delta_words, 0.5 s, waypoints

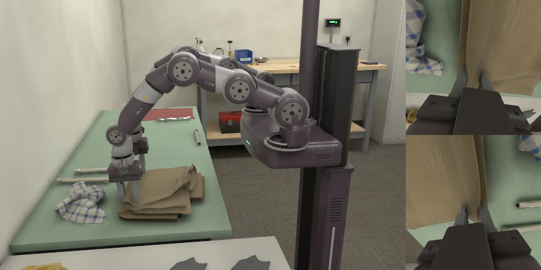R -255 552 1224, 5 100 0, -100 5 -4, 29. L -245 555 1013, 6 100 1, 100 -6 3, 31. Base. Camera 759, -1 32 95, 100 2 0

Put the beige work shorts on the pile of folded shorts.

R left 17 near 2 tipleft 1 open 38 L left 18 near 1 tipaway 0 open 36 B500501500
